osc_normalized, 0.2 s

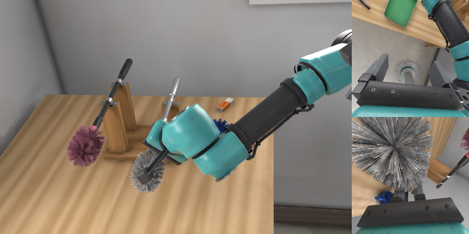R 894 3 927, 50 -52 -69, 78 -9 62, 15. L 513 192 1144, 44 -5 -90, 1 -100 6, 94. Camera 730 769 1575, 12 -80 -59, -99 -7 -10

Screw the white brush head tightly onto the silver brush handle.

[-0.005, -0.003, -0.006, -0.023, -0.136, 0.002, 1.00, 0.000, 0.000, 0.000, 0.000, 0.000, 0.000, -1.00]
